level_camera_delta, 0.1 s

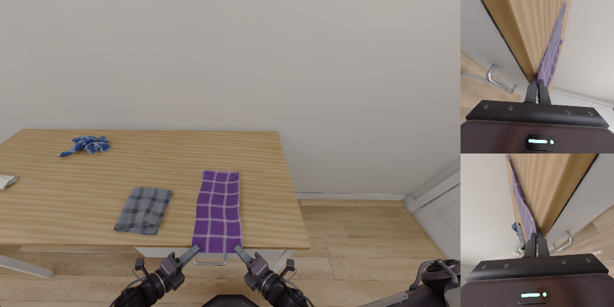R 29 650 181, -60 34 72, 22 94 -26, 3. L -121 652 181, 61 34 72, 23 -94 26, 4. Base. Head 0 45. Camera 1478, 0 71 71, 100 0 0

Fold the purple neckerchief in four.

R500501500500500500501 L500500501500500500501 B500500500 E500500
